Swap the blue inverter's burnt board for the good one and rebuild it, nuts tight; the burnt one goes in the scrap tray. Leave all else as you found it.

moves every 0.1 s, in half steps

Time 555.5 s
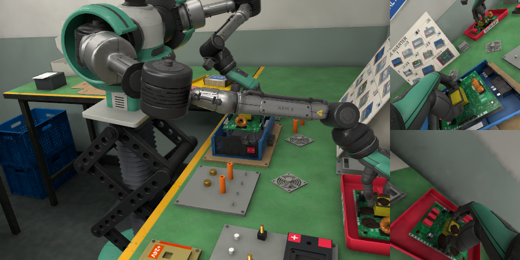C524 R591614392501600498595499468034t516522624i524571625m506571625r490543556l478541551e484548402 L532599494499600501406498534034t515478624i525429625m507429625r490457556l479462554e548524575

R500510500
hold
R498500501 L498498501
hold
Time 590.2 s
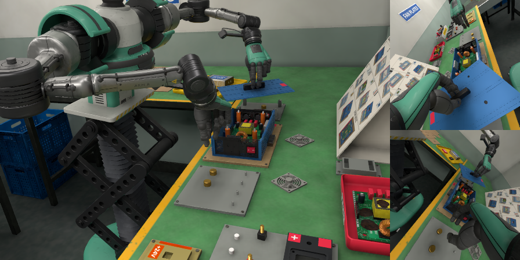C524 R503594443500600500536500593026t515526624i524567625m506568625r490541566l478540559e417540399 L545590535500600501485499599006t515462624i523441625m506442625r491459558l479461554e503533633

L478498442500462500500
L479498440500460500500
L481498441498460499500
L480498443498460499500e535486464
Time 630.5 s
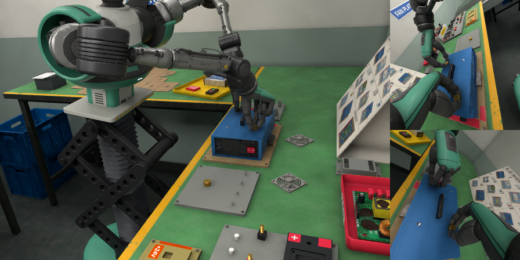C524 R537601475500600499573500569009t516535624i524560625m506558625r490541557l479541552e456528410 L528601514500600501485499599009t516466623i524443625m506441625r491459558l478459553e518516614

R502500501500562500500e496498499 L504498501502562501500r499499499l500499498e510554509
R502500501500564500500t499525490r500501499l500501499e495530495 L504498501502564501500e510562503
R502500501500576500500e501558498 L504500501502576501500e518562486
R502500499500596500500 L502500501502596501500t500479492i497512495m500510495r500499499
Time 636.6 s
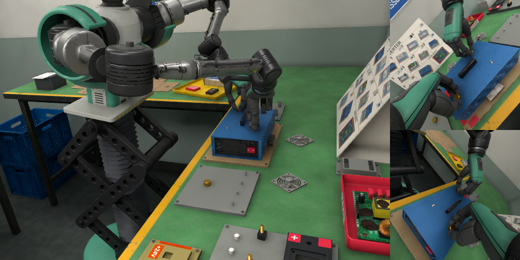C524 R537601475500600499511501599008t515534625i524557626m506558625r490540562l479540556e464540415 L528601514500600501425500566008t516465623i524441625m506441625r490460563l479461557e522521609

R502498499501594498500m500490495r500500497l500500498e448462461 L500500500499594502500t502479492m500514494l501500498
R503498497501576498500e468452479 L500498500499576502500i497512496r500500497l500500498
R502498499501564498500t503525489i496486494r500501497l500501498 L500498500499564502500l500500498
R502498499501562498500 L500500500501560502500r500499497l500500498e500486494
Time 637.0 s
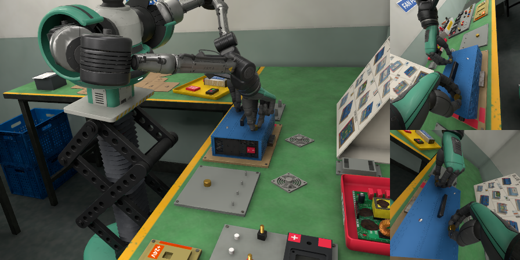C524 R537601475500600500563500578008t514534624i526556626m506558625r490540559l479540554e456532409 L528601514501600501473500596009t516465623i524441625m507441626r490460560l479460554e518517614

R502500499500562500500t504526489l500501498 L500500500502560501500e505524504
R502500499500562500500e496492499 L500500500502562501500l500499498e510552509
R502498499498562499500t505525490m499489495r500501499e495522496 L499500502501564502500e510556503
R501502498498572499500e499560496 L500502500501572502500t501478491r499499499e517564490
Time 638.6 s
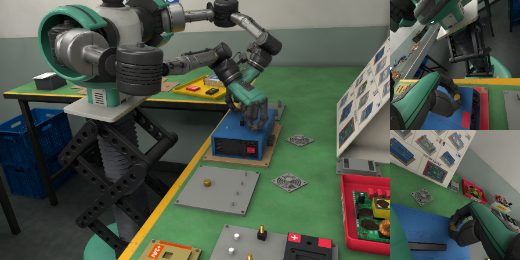C524 R537601475501600500576499435008t515533624i526555625m506558625r490543556l478542551e470542421 L529601513500600500597500526009t516466624i524441625m506442625r490458556l478458551e529534593

Rt500499500i500501500m500501500 L500498500501498498500t500501500i500499500m500499500r500501500
R501498498499494502500t500499500i500501500m500502500 L500498500501494498500t500501500i500498500m500498500r500501500e499492504
R501500498500480500500t500499500i500502500m500502500 L500500500500482500500t500501500i499498500m500498500e496492515
R501500498500462500500t500499499i500503500m500503500 L500500500500462500500t500502500i499498500m500498500
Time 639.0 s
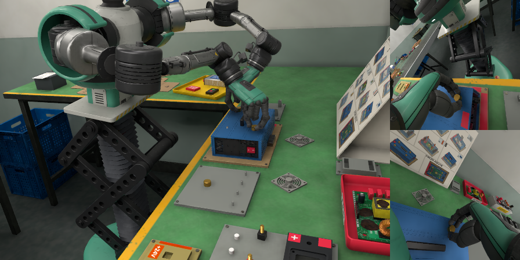C524 R537601475501600500580499440014t514530625i526557625m506560625r490543556l478542551e469541420 L529601514500600501595499531014t516468624i524439625m506439626r490458556l478458550e529533594

R498500499500430500500t501495499i500510500m500507500r500498502l500499502e455484461 L499498502498430499500t500507500i500493500m500492500r500501502l500501502
R498500499499402502500t501494499i499510500m500507500r500499503l500499503 L499498502499402498500i500492499r500501503l501502505
R498500499499388502500r500498507l501498506 L499498502499388498500t500503500i500495500r500501507l500501504e462482585
R498500501502386501500t500500501i499502500l501499504e445474464 L498500501498388499500i500499500m500499499l501502503
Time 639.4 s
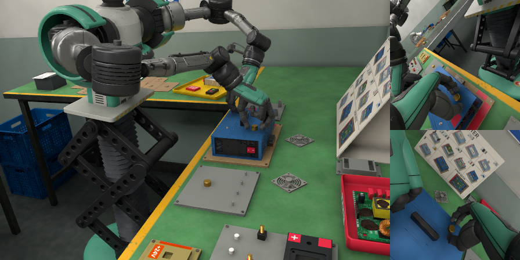C524 R537601475499600499600501495028t515524624i525567625m506567625r490541560l478540554e459538411 L529601514501600501561498579027t515474624i524431625m506432626r490460560l478460554e524531608

R500498500502398501500i499500500r500500502l500500503e466454478 L498498499496400499500r500500504l501502503
R501498498502412499500t500502500r500500502l500500502e486450492 L498498499498414499500r500500502l501501503
R501500498502422501500r500500502 L498498499498424499500r500500502
R502498499502426501500 L498500499498424499500r500500502l500500502
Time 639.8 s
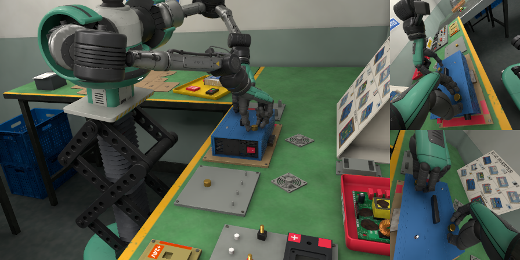C524 R537601475500600499583501556027t515526624i524567625m506568625r490541564l478540558e455531409 L528601514500600501502499600026t516474624i524432625m506432625r490460565l479461558e518526617

R502498501502424501500r500500502l501500501 L496500499498424499500
R500500500502424501500 L498500499500424500500l500500501
R499500502500416500500l500499501e532534521 L500498500500416500500
R499500502500406500500l500499501 L501500498499406498500
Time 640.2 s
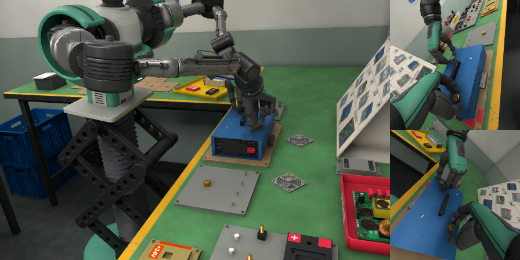C524 R537601475500600499543501590027t515526624i524567625m506568625r490541566l479540559e458537411 L528601514500600501451499587026t516474624i524432625m506432625r490460566l479461559e518527617

R501498502500396500500 L501498498499396498500
R499500502502388501500e574522564 L501500498499388498500
R500500500500384500500 L501500498499384498500
R500500500500382500500 L501500498501382498500e544518377
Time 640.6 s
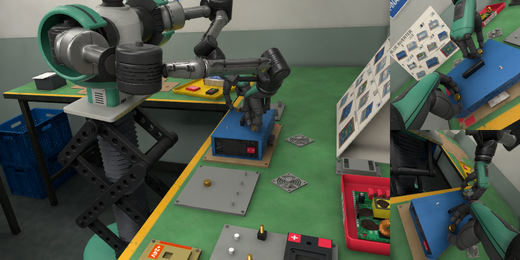C524 R537601475501600500470500595027t515526624i524567625m506568625r490540566l478539560e472541423 L528601514500600500405500530026t516474624i524432625m506432625r490460566l479461559e526531602

R500500500498382501500 L501500498500380500500
R500498500498382499500e566488601 L501500498500380500500e525500378
R500498500496392499500 L499500498502392501500e512472395
R500498500496414499500 L499496498502414499500e504456418
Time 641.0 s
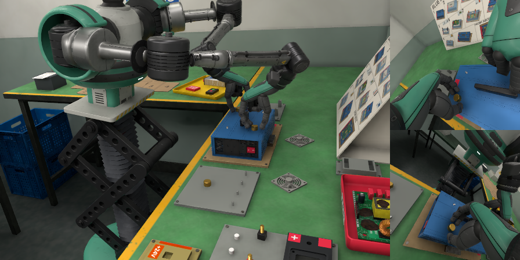C524 R538601475501600501411500546026t515526624i524567625m506565625r490540566l478539560e484540441 L529602513500600499412500453026t516474624i524432625m506432625r490460566l479461559e531531580

R498500499496442501500 L498496499502442501500e498468446
R499498498496472501500 L498498499502472501500
R501500498498490499500 L500500500
hold
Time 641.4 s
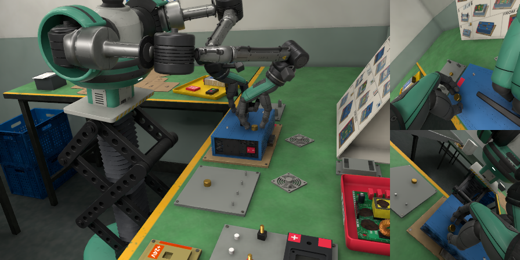C524 R537601475500600500402500521027t515526624i524567625m506567625r490540566l478539560e487540446 L528601513501600500427501432026t516474624i524432625m506432625r490460566l479461559e531527573

hold
R500500500498502499500t500501500i500498500m500498500 Lt499499500i500502500m500501500e499492498
Rt500504500i500495500m500495500 L499500502t499496500i500505500m500504500e497484495
R500500500500504500500i500495500 L499498502500502500500e498480499
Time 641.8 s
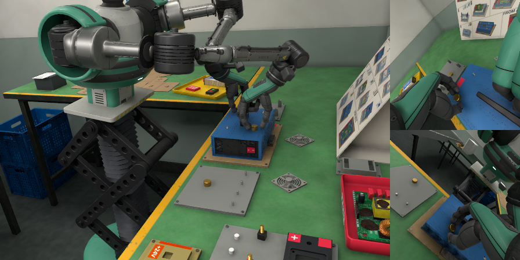C524 R537601475501600500402501521023t515527624i524565625m506565625r490540566l478539560e487539446 L528602513500600501427501432023t515472624i524434625m506434625r490460566l479461559e531526572

R498500499500508500500t500504500i500495500m500495500 L499500502500508500500t500496500i500505500m500504500e497480497
R498500499500520500500t500504500i500495500m500495500 L498500499500522500500t500497500i500505500m500504500
R500498500500538500500i500495500m500495500 L500498500500538500500t500497500i500505500m500504500
R500500500500570500500t499504500i500499500m501500500 L499500502500570500500t500496500i500503500m500504500
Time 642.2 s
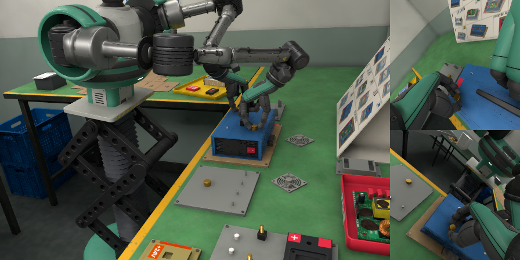C524 R537601475500600499406500535014t515532624i524560626m506561626r490540566l478539560e486540444 L528602514500600501418501443014t515468624i524439626m506439625r490460566l479461559e531522574

R502500501501598498500t499500500i499498499m500498499e460506425 L499500502500598500500t500501500i500500499m500504500
R501500498501614498500t501509497i498494498m500494497r500500499l501500499 L498500501502614501500t500496499i499503499m500501500
R501498498501618498500t502518493i498489496m499489495r500500497l501500497 L498498499502616501500t501486496i499508498m500504498r500500498l500499499
R501500498502618499500t503523491i498486495m499486494e422498406 L498498499502616501500t502478492i498513496m499509495r500500497l501500497
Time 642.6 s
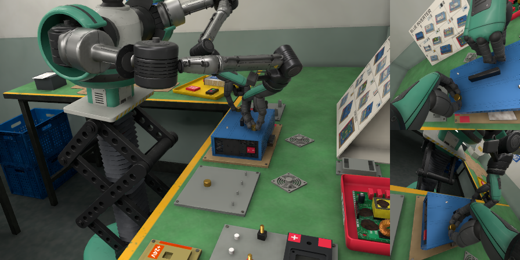C524 R537601475500600498453502588011t515534624i524559625m506560625r490540565l479539559e476542427 L528602514500600501401500512011t515467624i524440626m506440625r490460566l479461559e528518591

R502498499502618499500r500500497l501500497 L498500501499616502500t503476491i497515495m499511495r500500497l501500497e461516628
R502498499502614499500i497487495r500500497l501500497 L499500502499614502500m499512495r500500497l501499497e456532616
R502498499501610498500 L499500502499610502500m500511495r500500497l501500497
R502498501501594496500r500500497l500500498e446460461 L499500502500594500500i498515494r500500497l500500498
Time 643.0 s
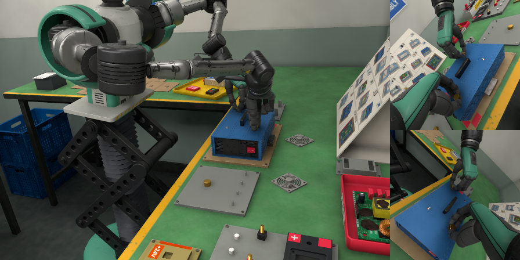C524 R537601475499600499529501596009t516534624i525558625m506558625r490540561l479539555e461538413 L528602514500600501439499579009t516465624i523440626m505441625r490460561l479460555e520521613

R501498498501576496500 L500500500499576502500t502478491r500500497l500500498
R501498498501564498500t502523491m500490495r500501497l500501498e480452488 L500500500499564502500
R502498499500562500500 L500500500501560502500r500499497l500499498e500480492
R501498498500562500500e494464498 L500500500502560501500e507508498
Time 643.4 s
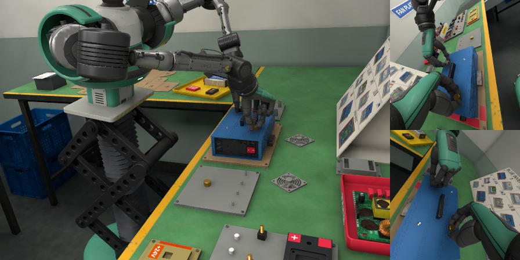C524 R537601475500600500571500571009t516534624i525558625m507558625r490541558l479540553e456529409 L528602514500600501483499599008t515465624i525442625m506441625r490460558l479460553e518517614

R500500500500562500500r500501498l500501499e495498496 L500500500502562501500e505542504
R500500500500564500500e495528495 L500500500500564500500r499499499l500499499e507560504
R500500500500572500500e501550498 L502500501502572501500e515562492
R501500498498592499500r499501499l500501499e516554509 L500500500502592501500
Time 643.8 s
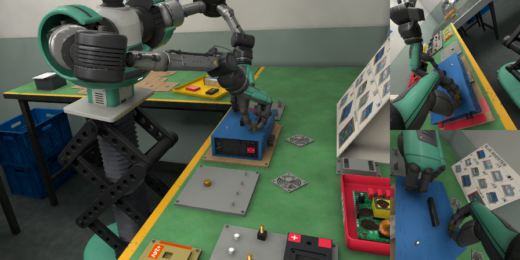C524 R537601475500600500594500533009t516534624i525558625m507558625r490542556l479541552e455532409 L528601514501600501527499596008t515465624i525442625m506441625r490459557l478459551e520527614

R502500499498608499500 L500500500501608502500r500498499l500499500
R502498499501618498500 L500500500501618502500
R502498499501610498500e567516551 L500500500499610502500
R502498499501588498500 L498498499500588500500
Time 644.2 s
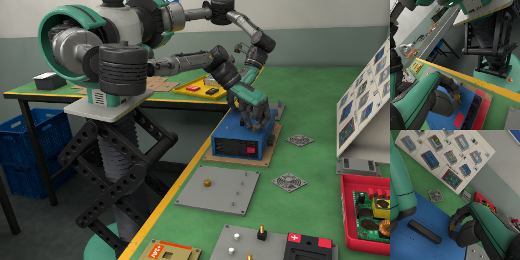C524 R537601475500600500591500459009t515534624i524557625m507558625r490542556l478542551e465539416 L529601514500600500586500551008t515465624i525442625m506442625r490457556l478458551e527533600

R502498499498560499500 L498498499500560500500
R502498499500532500500 L498498499502530501500
hold
hold
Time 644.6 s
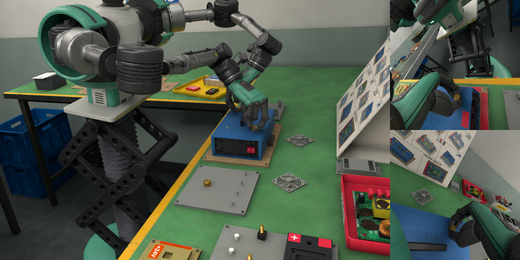C524 R537601475501600500576499435009t514533624i524557625m507558625r490542556l478542551e470541421 L529601514500600500597500526008t515466624i525442625m506442625r490457556l478458551e529534593

Rt504521492i498491497m499491496r500501500 Lt502480492i497511496m500508496
Rt502509498i499496499m499496499 Lt501491497i499505498m500503498
R501498498500496500500t500499500i500501500m500501500r500499500 L499498502501498498500t500501500i500499500m500499500
R501498498499494502500t500499500r500499500 L499498502501494498500i500499500
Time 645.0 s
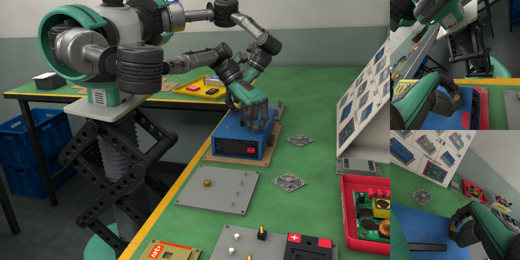C524 R537601475501600500577499436011t514532624i524557625m506559625r490543556l478542551e470541421 L529601514500600500596500526011t515467624i525441625m506441624r490457556l478458551e529534593

R501500498499480502500t500499500i500502500m501502500 L499498502500480500500t500501500i500498500m500498500e495492517
R501500498500462500500t500499500i500502500m500502500 L499500502500462500500t500501500i500498500m500498500
R501500498500430500500t500497500i500505500m500505500e453484458 L499500502499430498500t500504500i500495500m500495500
R498500499499402502500t500495499i500508500m500507500r500498503l500499501 L499500502499402498500t500506500i499493500m500492500r500501502l500500503
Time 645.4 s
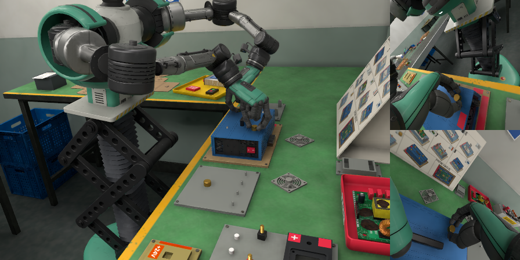C524 R537601475500600500591500458018t515528625i524560625m507562625r490542556l478542551e465539416 L529601514501600501586499550016t515469624i525438625m506438625r490457556l478458551e527533600

R498500499499386502500t500495499r500499506l501498505e433480451 L499498502498388499500m500494500r500502506l501502505e462482587
R498500501502386501500t500498500i499504500r500499505l500498504e444472462 L500498500498388499500r500501504l501502506
R500498500502398499500t501501500e470452481 L498498499499400498500m500500501r500502506
R500498500502412499500r500500502l501498503e486452492 L498498499498414499500r500501505
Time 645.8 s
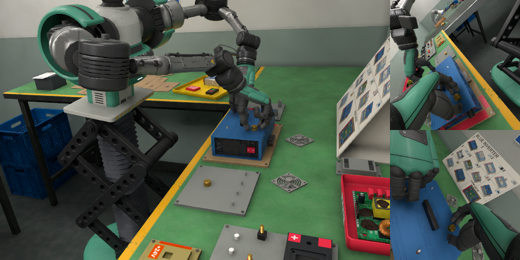C524 R537602475500600499595501531028t515525624i524567625m507568625r490540561l478539555e455533409 L528602514501600502529498596027t515474624i524432625m506432625r490459562l479460557e520528614

R502496499502422501500r500500502l501499503 L498498499498422499500r500501503l500500502
R502498499502424501500r500500502 L498500499498424499500r500500502e487498517
R502498501502424501500r500500502 L496500499498424499500
R502498501502424499500r500500502l500500501 L498500499498424499500l500501501
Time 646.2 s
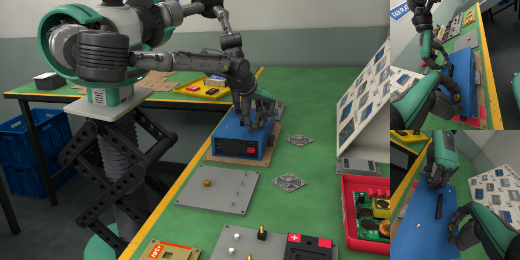C524 R537601475500600499566501575026t515526624i523567625m507568625r490540564l479538558e456532409 L528601514500600501477499597027t515474624i524432625m506432626r490460566l478460559e517527618

R499500502502416501500r500500502l500500501 L500500500501416498500
R500500500500406500500 L502498499499406498500e524512465
R500500500500396500500l500501501e562528546 L503498497499396498500
R499500502500388500500 L502500499499388498500
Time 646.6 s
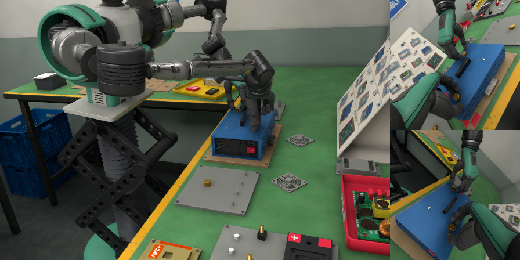C524 R537601475500600499510501600026t515526624i523567625m507568625r490540566l478539559e464540415 L528602514500600500424500565027t515474624i524432625m506432626r490460566l478461560e521530612

R501498502500384500500 L501498498499384498500e549514389
R499498502500382500500 L501498498501382498500
R500498500498382501500e575494599 L499500498501382498500e534522376
R500500500498382501500 L498502499502382501500e521502377
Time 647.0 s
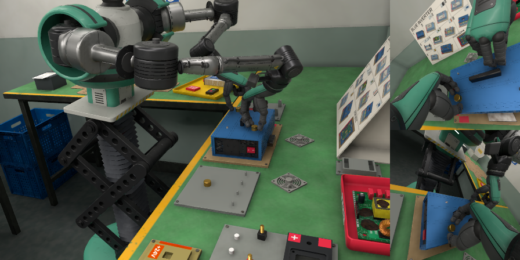C524 R537601475501600501435500576026t515526624i523567625m507568625r490540566l478539559e479542432 L528602514500600499400500490027t515474624i524432625m506432626r490460566l478461560e530534591

R502498501496392499500 L498498499502392501500e510472393
R500500500496414499500m500501500 L501496498502412501500e502460416
R498500499496442499500m500503501 L499496498502442499500e500466448
R499500498496472501500 L498498499502472501500
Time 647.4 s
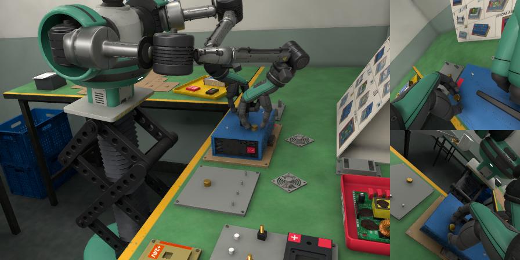C524 R537601476501600501403500525026t515526624i523567625m507567625r490540566l478539559e486540445 L528602513501600500424501435027t515474624i524432625m506432626r490460566l478461560e531528574

hold
R500500500498498499500
R500500500 L500500500500500500500
L500500500
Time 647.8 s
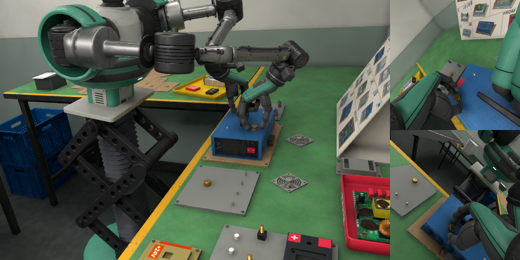C524 R537601475500600500402500520027t515526624i523567625m507568626r490540566l478539559e487540446 L528602513500600500427500432027t515474624i524432625m506432626r490460566l478461560e531528573

Rt500501501i500499501m500497500 Lt500498500i500503500m500503500
R500500500500502500500t500504501i500496501m500494500 Lt500495500i500505500m500506500e500490500
Rt500504500i500495500 L499502502i500505500
R500498500500504500500t500506500i500493500m500494500 L500500500500504500500t500496500i500506500m500506500e497480495
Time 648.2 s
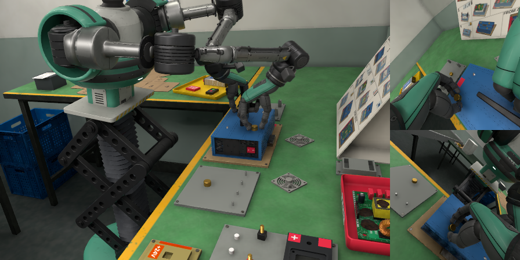C524 R537601475500600500402500521018t515529625i524563626m507562626r490540566l478539559e487540446 L528602514500600500427501432017t515470624i524437626m506438626r490460566l478461560e531527573

R498498499500506500500t500505500i500493500m500494500 L500498500500506500500t500496500i500506500m500506500e497476497
R498498499500518500500t500505500i500498500m500499500 L500498500500518500500t500496500i499506500m500501499e497478503
R500500500500536500500t500501500i500497499m500497499 L498500499500536500500t500498500
R501500498501566498500t500506498i499495498m500496498 L498500499500568500500t500497499i499503499m500505498
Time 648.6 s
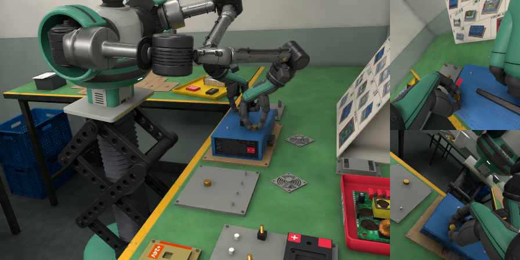C524 R537601475500600499408500538013t515532625i524560626m507561626r490540566l478539559e486540444 L528602514500600500416501446013t515468625i524441626m506439625r490460566l478461560e531523574

R500502500501596498500t501510497i499493498m499493497r500500497l501500498e460506425 L498500501502596501500t501493498i499505498m500508498r500500497l501500498
R501500498501614498500t501512496i499492497m499492496 L498500501502612501500t501489496i499506497m500508497
R501500498501618498500m499493497r500500497l501501497e433500405 L498500501502616501500r500500497l501499497
R501500498502618499500r500500497 L498500501499618502500t500490497r500500497
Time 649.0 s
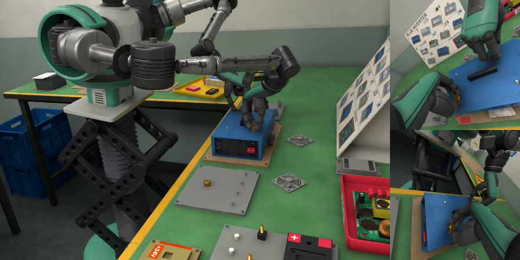C524 R537601475500600498460502592010t515534624i525560626m506559625r490540563l479540557e476541428 L528602514500600501402500520010t515467624i524442625m506441625r490460563l479460557e528518590

R501498498502618499500i498492498r500500497l501500498e420488414 L498498501499618502500r500500497l501500498e460518630
R501498498502614499500r500500497l500500498 L499498502500614500500r500500497l500500498e457534621
R501498498501610498500 L499500504500610500500
R500498500501596496500m500495498r500501497l500500498 L499500502499596502500r500499497l500500498
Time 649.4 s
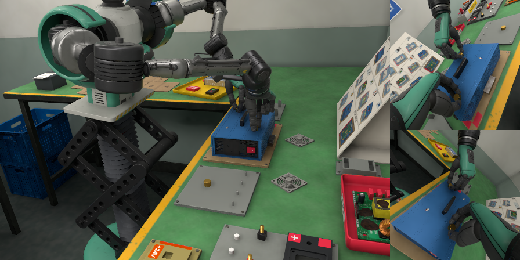C524 R537601475500600499536501593010t516534624i525560626m506559625r490540560l479540554e461538413 L528602514501600501444499583010t515466624i524441625m506440626r490460559l479460554e520522612

R501498498501578496500e465456476 L499498502499576502500
R501500498501564498500r500501498l500501498 L499498502499564502500l500499498e491470502
R502500499500560500500 L501500502499560502500m500508497r499499498l500499498
R501498498500560500500 L502500501499560502500e502504499
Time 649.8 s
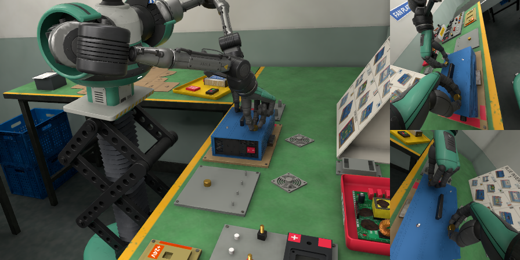C524 R537601475500600500573500568011t516533624i525559626m506558625r490541557l478541552e456528410 L528602514501600501487499599010t514466624i524441625m506440626r490459557l478459552e518516614

R500500500500562500500r499501499l500501499e491494494 L502500501500560500500e509544506
R500500500500564500500e494524492 L502500501501562502500t502491497r500498499l500499499e507562506
R500500500500570500500e496550493 L502500501502568501500e512564495
R501500498498588499500r500501499e513554506 L502500501502586501500
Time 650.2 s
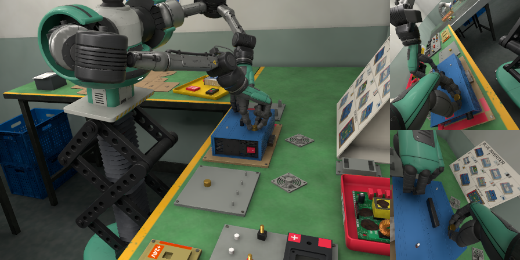C524 R537601475500600500596500529010t516533624i525559626m506558625r490542556l478542551e455531409 L528602514501600501531499595010t515467624i524442625m506441626r490457556l478458551e520526614

R502500499499606498500 L501500502501604502500
R502500499499616498500 L502500501501616502500
R502498499499612498500 L502500501501614502500
R502498499498594499500t499511497i498492497m500497499e563512550 L500500500501594502500e528508421
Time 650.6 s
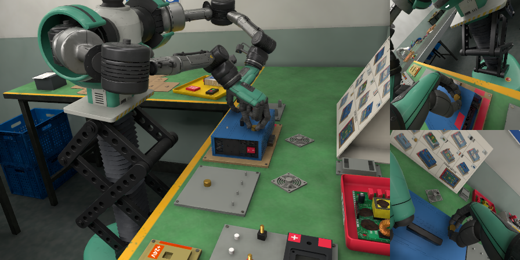C524 R537601475501600500589499455011t516532624i524558626m506558625r490543556l478542551e464539415 L529602514500600500589500547010t515467624i524442625m506441626r490457556l478458551e527533601

R501498498498568499500 L500498500502566501500
R501498498500536500500 L500498500500536500500
hold
R501498498499502502500
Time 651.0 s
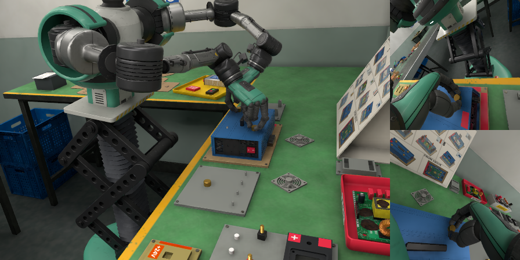C524 R537601475501600500577499436011t515532624i524558625m506558625r490543556l478542551e470540420 L529602514500600500597500525010t515467624i524442625m506441626r490457556l478458551e529533593

Rt501513496i498494498
Li499505499m500506498
Rt501506498i499497499m500499499 Lt500496499i499502499m500503499
Rt500499500i501500500m500501500 Lt500501500i500500499m500500499
R501500498500498500500i500501500 L500498500501498498500i500499500m500499500
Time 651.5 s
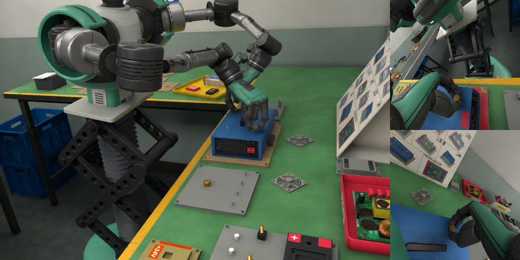C524 R537601475501600500576499435013t515531624i524558626m506558625r490543556l478542551e470540421 L529601514500600500597500526012t515468624i524441625m506440626r490457556l478458551e529533593

R501500498500496500500t500499500i500501500m500502500 L500498500501496498500t500501500i500498500m500499500
R498500499500486500500t500499500i500502500m500503500 L500498500500486500500t500502500i500498500m500498500
R498500499500472500500t500498500i500503500m500504500 L500500500500472500500t500503500i500497500m500497500
R500500500500444500500t500494499i500508499m500507500r500498503l500500502e463486467 L500500500500444500500t500505500i500494500m500492499r500501502l500501501e485494548
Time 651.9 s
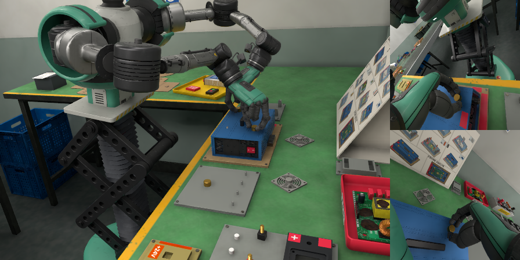C524 R537601475501600500582499443017t515529625i524561626m506561625r490543556l478542551e468540419 L529601514500600500594500535017t515470624i524438625m506437626r490457556l478458551e529533595

R500500500499412502500t500496500i500507500m500506500r500498506l501498505 L499500502500412500500m500494499r500502506l501502505
R498498499499390502500t500499500r500498506l500499503 L499498502498392499500i500496500m500496500r500502504l500501504e464484586
R498500501502384501500r500500502l501498504e435482455 L497500503499386498500r500503504l501502504
R498500501502394501500r500500502l501499504e461460475 L498498501499396498500m500501500r500502504l501502503
